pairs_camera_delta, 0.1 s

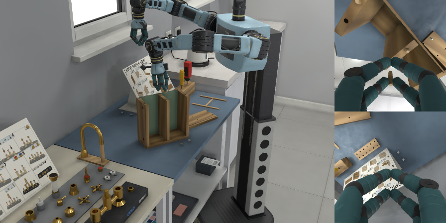R -153 -379 2186, 0 90 43, -88 20 -42, 0, tips 19 -6 130, 19 8 130, -19 7 131, -19 -7 131. L -26 -118 1977, 16 91 38, 29 -41 86, 0, tips 19 8 130, 19 -6 131, -19 -9 131, -19 11 131. Base. Camera 1869, 0 -90 -43

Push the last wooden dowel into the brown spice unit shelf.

R: position x=+1 y=+0 z=+0 rotation rx=+0.1 ry=+0.0 rz=+0.0 thumb thumb_x=+0 thumb_y=+2 thumb_z=-1 index index_x=+0 index_y=-3 index_z=-2 middle middle_x=+0 middle_y=-3 middle_z=-2 ring ring_x=+0 ring_y=+3 ring_z=-2 | L: position x=+1 y=+14 z=+5 rotation rx=-0.2 ry=-0.3 rz=-1.3 thumb thumb_x=+0 thumb_y=-1 thumb_z=+0 index index_x=+0 index_y=+4 index_z=-2 middle middle_x=+0 middle_y=+7 middle_z=-3 ring ring_x=+0 ring_y=-6 ring_z=-2 | base forward=+0 left=+0 turn_left=+0.0
